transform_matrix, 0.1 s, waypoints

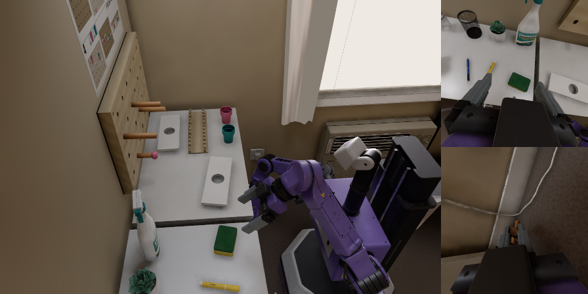R 324 -536 106, -22 -84 -50, -46 54 -70, 18. L 491 185 953, 71 0 -71, 0 -100 0, 94. Base. Camera 586 750 1723, -4 -74 -67, -100 6 -2
right matrix: -0.858 -0.462 -0.224 0.324 -0.075 0.544 -0.835 -0.536 0.508 -0.700 -0.502 0.106; gripper: 0.018
left matrix: 0.706 -0.002 0.708 0.491 -0.003 -1.000 0.000 0.185 0.708 -0.002 -0.706 0.953; gripper: 0.094
base: 0.000 0.000 0.000

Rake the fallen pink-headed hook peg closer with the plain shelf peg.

right matrix: -0.867 -0.454 -0.208 0.315 -0.079 0.536 -0.841 -0.519 0.493 -0.712 -0.500 0.106; gripper: 0.000
left matrix: 0.708 -0.002 0.706 0.491 -0.004 -1.000 0.001 0.185 0.706 -0.003 -0.708 0.953
